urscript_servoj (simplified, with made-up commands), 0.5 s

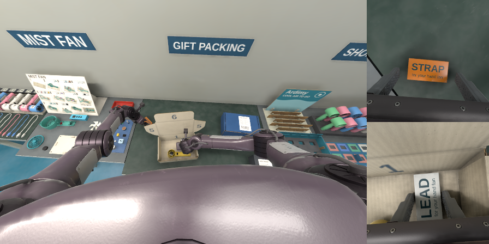R joints 35 24 -92 80 -23 -54 111, 400 -45 821, 36 0 -93, 0 -100 0, 53. L joints 43 10 -6 14 -34 -39 -26, 615 234 833, 20 -24 -95, -77 -63 0, 105. Torso joints 944. Base. Head -6 60. Camera 123 -6 1638, 49 -5 -87, -10 -99 0
right: servoj([0.6174, 0.4149, -1.6042, 1.4039, -0.4092, -0.9439, 1.9410])
right: rq_move(132)
left: servoj([0.7519, 0.1706, -0.0964, 0.2512, -0.5877, -0.6887, -0.4610])
left: rq_move(12)
set_torso([0.944])
set_base([0.000, 0.000, 0.0000])
set_head([-0.1004, 1.0511])

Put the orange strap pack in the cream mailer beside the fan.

right: servoj([0.6179, 0.4140, -1.6045, 1.4021, -0.4088, -0.9425, 1.9403])
right: rq_move(123)
left: servoj([0.7849, 0.1154, 0.2875, 0.1092, -0.3077, -0.7108, -0.9545])
left: rq_move(18)
set_base([0.000, 0.000, 0.0001])
set_head([-0.0991, 1.0503])
